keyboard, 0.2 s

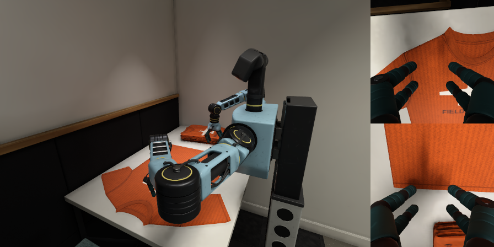R 180 497 1137, 0 100 0, -91 0 41, 49, tips 19 -33 131, 19 32 131, -19 32 131, -19 -32 131. L -102 492 610, 1 100 0, -85 0 53, 49, tips 19 33 131, 19 -32 131, -19 -32 131, -19 32 131. Base. Camera 606, -1 31 95, 100 3 0

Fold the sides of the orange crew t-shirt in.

R> d1 f18 e1 L> d1 f19 s1 q1 thumb 0 0 1
